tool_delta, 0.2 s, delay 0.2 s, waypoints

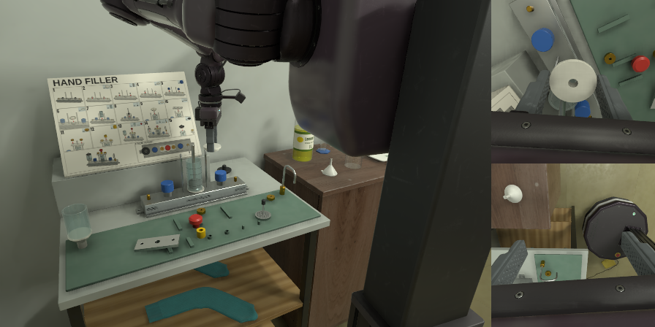R 428 169 1003, 0 100 -1, 54 -1 -84, 110. L -99 331 942, 0 100 0, -6 0 -100, 53. Camera 531, 0 39 92, 100 -1 0

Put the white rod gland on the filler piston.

R500500500 L441489476500500501494
